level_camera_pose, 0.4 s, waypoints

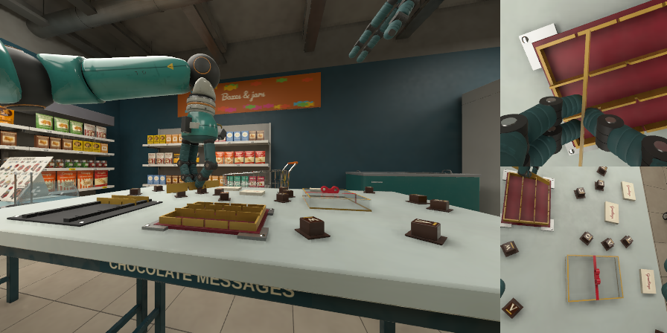R 257 -259 351, -47 79 40, 20 -34 92, 126, tips 0 -75 146, 12 74 147, -12 74 147. L -116 33 367, -6 100 3, 83 7 -55, 0, tips 0 7 144, 12 -7 146, -12 -7 146. Base. Head 20 0. Camera 110, 0 0 100, 100 0 0
R564435338453579540520466592126t500500500i500500500m500500500 L471508342494600503583507445000t500500500i500500500m500500500 B500500500 E500500

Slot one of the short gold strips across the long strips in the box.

L493512337492600501597508477000t500478486i500518490m500518490
